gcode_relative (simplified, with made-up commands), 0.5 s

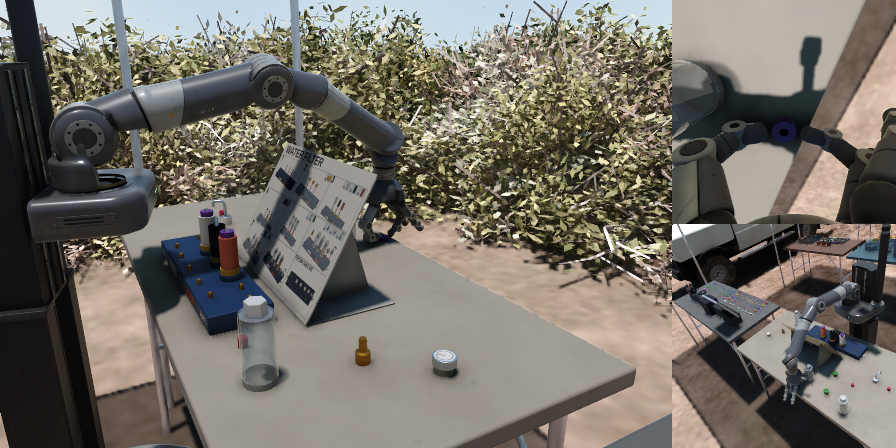R 752 234 8, 0 0 -100, 88 48 0, 40, tips 0 -33 158, 30 124 157, 0 31 160, -30 123 159. Base. Camera 319 -1140 518, 20 93 -31, 98 -22 -2

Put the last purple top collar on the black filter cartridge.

G91 G1 X0.2 Y-0.5 Z-4.9 A0.0 B0.0 C0.0 S23.8
M100 (thumb) 0.0 10.6 0.8
M100 (middle) 0.0 -9.5 0.7
